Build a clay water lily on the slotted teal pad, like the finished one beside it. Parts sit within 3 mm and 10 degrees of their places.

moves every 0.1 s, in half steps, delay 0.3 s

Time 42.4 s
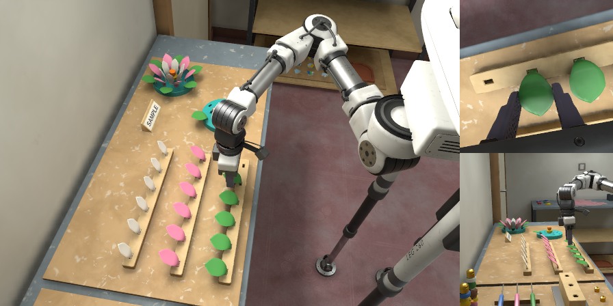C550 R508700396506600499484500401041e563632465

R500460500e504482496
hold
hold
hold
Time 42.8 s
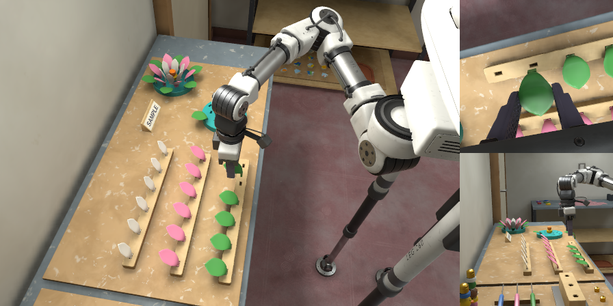C550 R508688395505600499484500401041e564626464

hold
hold
R500502502
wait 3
R496488516500484500500
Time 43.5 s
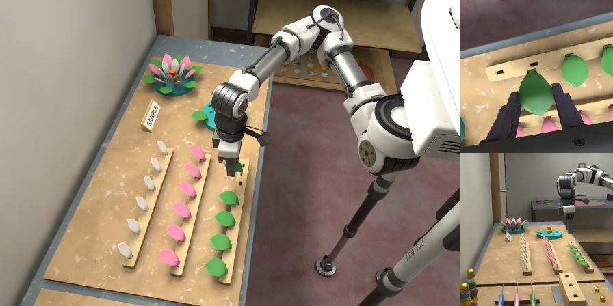C550 R508688396505600499484500401041e565625464

R493478536500466500500
R489478560498444502500
R487486574498426502500e538526519
R485492582500414502500e538532519
R483496582500408504500e534532516
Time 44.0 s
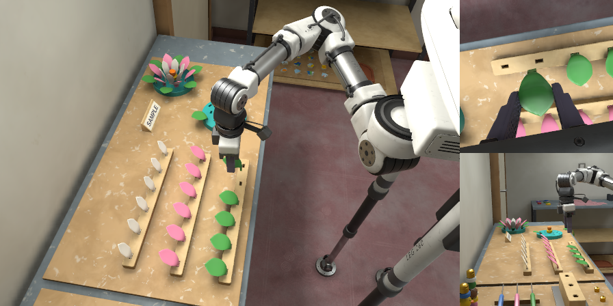C550 R507686399505600500495500400041e567626464

R483500582498404504500e536536515
R483502582498404502500e532536514
R483504584498406502500e530536512
R483508586498410502500e528534510
